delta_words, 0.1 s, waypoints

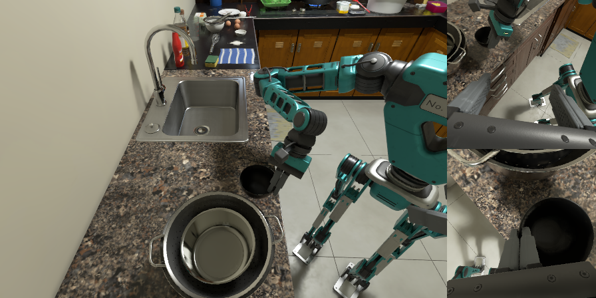R 127 538 371, -34 90 -29, -83 -13 54, 6. L 359 358 210, -36 63 69, 90 4 43, 94. Camera 639, -2 71 70, 100 3 0

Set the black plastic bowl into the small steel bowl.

R left 2 up 49 near 4 tipleft 1 close 1 L right 0
